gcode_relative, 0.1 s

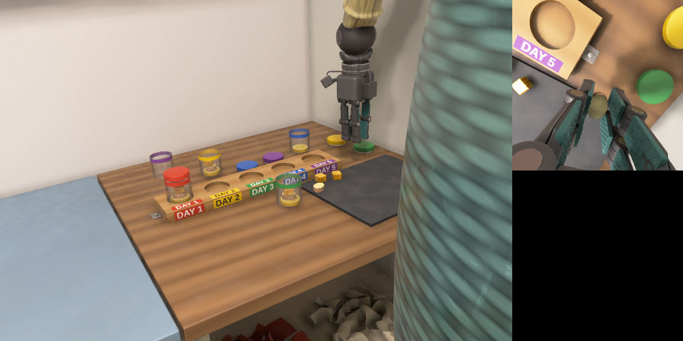R 702 -476 82, 0 -1 -100, 12 -99 1, 20. Base. Camera 16 326 447, 74 -54 -40, -61 -79 -8

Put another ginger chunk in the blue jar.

G91 G1 X22.1 Y4.8 Z2.8 A0.0 B0.0 C0.0 S19.1
